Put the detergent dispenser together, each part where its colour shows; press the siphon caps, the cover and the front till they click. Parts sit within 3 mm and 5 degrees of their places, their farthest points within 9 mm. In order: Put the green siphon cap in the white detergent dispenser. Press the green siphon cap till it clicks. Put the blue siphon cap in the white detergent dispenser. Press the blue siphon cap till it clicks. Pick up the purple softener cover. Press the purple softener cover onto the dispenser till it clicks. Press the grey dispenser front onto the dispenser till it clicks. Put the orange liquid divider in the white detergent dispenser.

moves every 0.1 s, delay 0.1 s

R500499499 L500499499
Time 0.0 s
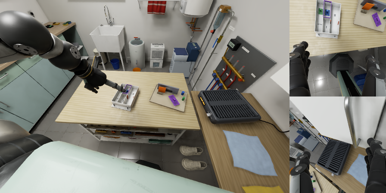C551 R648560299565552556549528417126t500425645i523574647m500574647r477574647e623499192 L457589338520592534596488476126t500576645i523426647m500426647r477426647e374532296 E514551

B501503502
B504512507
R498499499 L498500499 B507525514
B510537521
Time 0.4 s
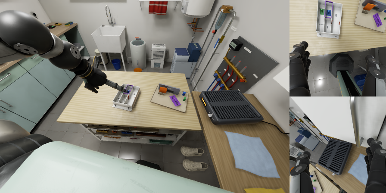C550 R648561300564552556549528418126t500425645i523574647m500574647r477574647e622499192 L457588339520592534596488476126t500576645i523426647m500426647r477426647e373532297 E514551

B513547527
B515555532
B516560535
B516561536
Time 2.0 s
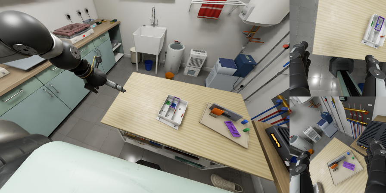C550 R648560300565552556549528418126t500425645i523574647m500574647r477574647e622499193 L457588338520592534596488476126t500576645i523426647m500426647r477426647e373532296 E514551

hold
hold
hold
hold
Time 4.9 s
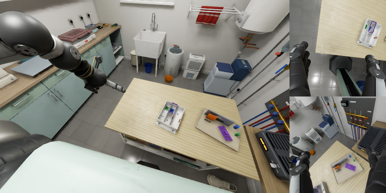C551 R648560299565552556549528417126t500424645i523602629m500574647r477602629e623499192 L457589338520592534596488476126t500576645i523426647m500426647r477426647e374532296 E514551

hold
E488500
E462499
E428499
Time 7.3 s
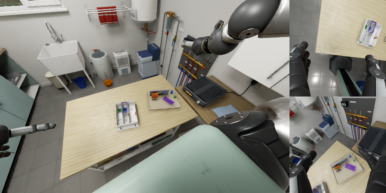C550 R566560380511552585592528472096t500441645i523602629m500555647r477602629e619499283 L398589281492592539587488547126t500576645i523426647m500426647r477426647e365532193 E472550

Rt500506500m500490500
Rt500508500m500489500
Rt500509500m500488500
Rt500509500m500488500
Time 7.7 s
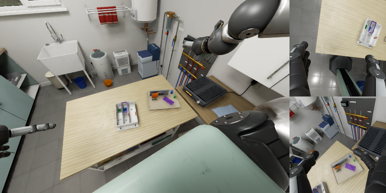C550 R566560380511552585592528472078t500447645i523602629m500542646r477602629e619499283 L398589281492592539587488547126t500576645i523426647m500426647r477426647e365532193 E472550

Rt500509500m500489500
Rt500509500m500495500
Rt500509500m500496500
Rt500508500
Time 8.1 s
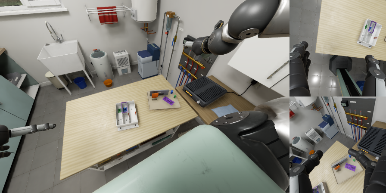C550 R566560380511552585592528472058t500456645i523602629m500532646r477602629e619499283 L398589281492592539587488547126t500576645i523426647m500426647r477426647e365532193 E472550

Rt500509500
Rt500502499m500496499
Rt500510498i500498502m500482496r500498502
Rt500502499i500500499m500500501r500500499
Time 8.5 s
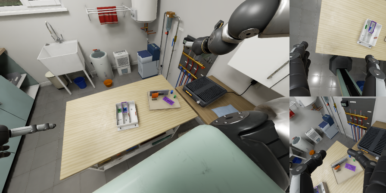C550 R566560380511552585592528472044t500464645i523602630m500526646r477602630e619499283 L398589281492592539587488547126t500576645i523426647m500426647r477426647e365532193 E472550

Rt500502500m500502501
Rt500502501m500509502
Ri500504496r500504496
Ri500504496r500504496
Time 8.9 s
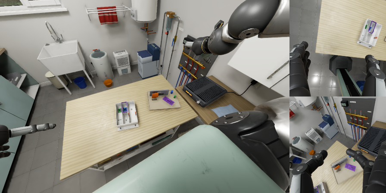C550 R566560380511552585592528472043t500468645i523599633m500529647r477599633e619499283 L398589281492592539587488547126t500576645i523426647m500426647r477426647e365532193 E472550

Rt500501500i500504496r500504496
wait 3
Ri500504496r500504496
R501499498
hold
R501499498i500504496r500504496
hold
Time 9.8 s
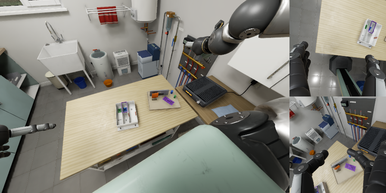C550 R566560380510552585592528472043t500469645i523598633m500529647r477598633e619499283 L398589281492592539587488547126t500576645i523426647m500426647r477426647e365532193 E472550

hold
hold
R502500499500501502500i500504496r500504496
R504501501499503505500
R507502503499506509500
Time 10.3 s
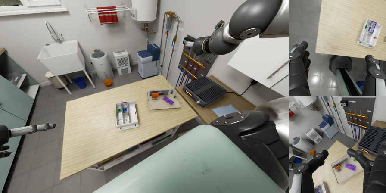C550 R566560380510552585591530471043t500469645i523598633m500529647r477598633e620500283 L398589281492592539587488547126t500576645i523426647m500426647r477426647e365532193 E472550

R511504505498509513500
R514507507497512517500i500504496r500504496
R517510509497515520500
R519513510496518524500
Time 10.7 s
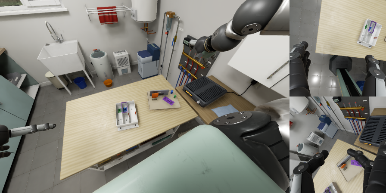C550 R571563383511558581577546456043t500469645i523598633m500529647r477598633e622503283 L398589281492592539587488547126t500576645i523426647m500426647r477426647e365532193 E472550

R520516511495520527500e511520507
R522520511495523529500i500504496r500504496e512524508
R523524511494525531500e511525508
R522528512493527533500e509526510
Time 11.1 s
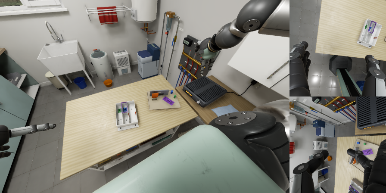C550 R580571388510568573535566434043t500469645i523597634m500529647r477597634e626512286 L398589281492592539587488547126t500576645i523426647m500426647r477426647e365532193 E472550

R520532512491530534500e508527513
R518536511490532535500e507529515
R515540510489534535500i500504497r500504497e506530515
R512544509487535535500e504532517 L500500499
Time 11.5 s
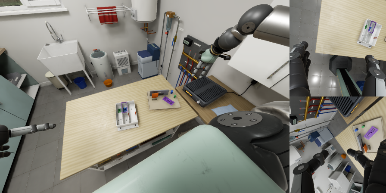C550 R588587393501581559467556424043t500469645i523597634m500529647r477597634e630524290 L398589281492592539587488547126t500576645i523426647m500426647r477426647e365532193 E472550

R509546508486536533500e502532518
R505547508485538532500i500504496r500504496e498531522
R501547507483538530500e496529522
R497547506482538529500i500504497r500504497e493529524
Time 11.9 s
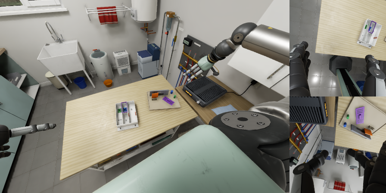C550 R590607397487590543414511451043t500469645i523600632m500529647r477600632e631537298 L398589281492592539587488547126t500576645i523426647m500426647r477426647e364532193 E472550

R495546505481538526500e491527524
R493543504480537523500e489524525
R491542503479537521500i500501499r500501499e487523526
R489537504479536518500e485521525
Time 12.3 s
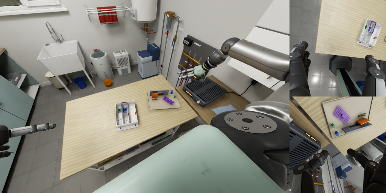C550 R587630399470592525407466516043t500469645i523603629m500529647r477603629e626550310 L398589281492592539587488547126t500576645i523426647m500426647r477426647e365532193 E472550

R490533505480534515500e484519525
R490529505481533512500e483515524
R490525505481532510500e482511522
R492520506483529508500e482508521
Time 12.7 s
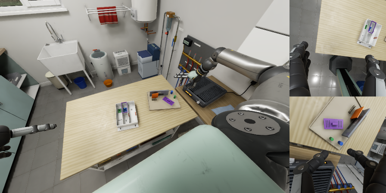C550 R583643401463592515432462563043t500469645i523602629m500530647r477602629e621557318 L398590281492592539587488547126t500576645i523426647m500426647r477426647e365533193 E472550

R494514508484528506500e481507521
R495512506485526505500e482505518
R496509507487523504500e482503517
R497505507489521502500e484503516
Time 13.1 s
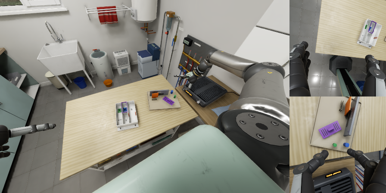C550 R580649405459591508470478593043t500469645i523602629m500529647r477602629e611559328 L398589281492592539587488547126t500576645i523426647m500426647r477426647e365532193 E472550

R497502508490519501500e483501515
R499501506492516501500e486499512
R499499506494514501500e489500510
R500499505495511501500e489499508
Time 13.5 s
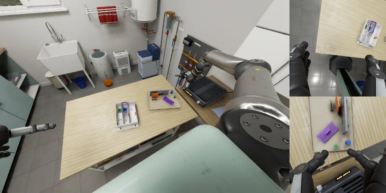C550 R580650409459591507496491599043t500469645i523602629m500530647r477602629e606559332 L399589281492592539587488547126t500576645i523426647m500426647r477426647e365532192 E472550

R500499503496508500500
R500497502498506500500
R499498500
hold
